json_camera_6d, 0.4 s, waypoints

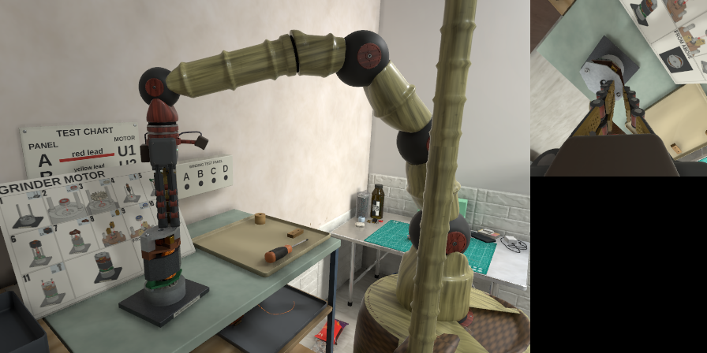R -214 90 731, 0 97 22, -21 -22 95, 15. Camera 440, 0 -97 -22
{"arm": {"position": [-0.214, 0.090, 0.731], "rotation": [-0.977, 0.050, -0.207, -0.213, -0.218, 0.953], "gripper": 0.015}}

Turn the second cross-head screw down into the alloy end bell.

{"arm": {"position": [-0.214, 0.092, 0.730], "rotation": [-0.931, 0.086, -0.355, -0.366, -0.206, 0.908], "gripper": 0.000}}
